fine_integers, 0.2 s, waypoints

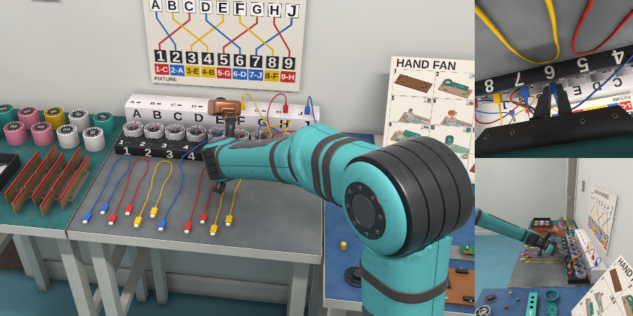R 827 -136 852, 71 -53 -47, 60 80 0, 13. Base. Camera -111 387 1607, 70 -39 -59, -49 -87 0
82708,-13633,85188,6581,19754,-3940,1285,0,0,0

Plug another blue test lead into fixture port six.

82669,-13631,83729,6690,19811,-3983,0,-9,0,-1
